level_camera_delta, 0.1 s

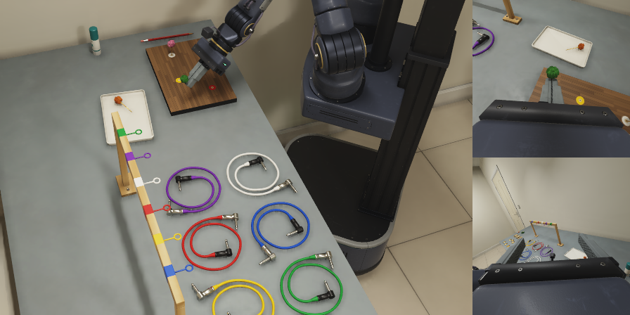R -3 826 1562, -39 7 -92, -90 16 40, 110. L -90 1198 1340, -63 65 -43, -58 -1 82, 1. Camera 2055, 3 75 66, 100 -4 0

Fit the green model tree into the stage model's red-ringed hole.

R500500501500500500500 L524498519487494513499
